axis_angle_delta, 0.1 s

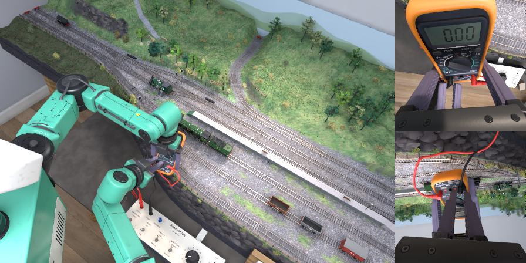R 377 272 133, 51 63 -58, -67 72 18, 13. L 408 286 105, 0 0 -100, 86 -50 0, 69. Camera 339 -249 936, 18 61 -77, 98 -18 9

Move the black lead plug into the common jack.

right position: 0.1 0.3 -0.6; rotation: 0.88 0.36 -0.31 0.3
left position: 0.0 0.0 0.1; rotation: 0.79 -0.55 0.25 0.1; gripper: 6.0
